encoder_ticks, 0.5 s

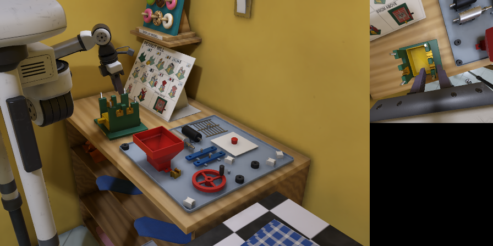R joints -96 86 70 126 85 96 -18, 591 211 195, 21 -4 -98, -21 -98 0, 28. Torso joints 628. Base. Camera -77 -887 693, 61 65 -46, 73 -68 1
952,3031,2850,3480,3018,3145,1848,28,628,0,0,2048

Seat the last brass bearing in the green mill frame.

1087,3076,2828,3605,2979,3131,1580,28,630,0,0,2048
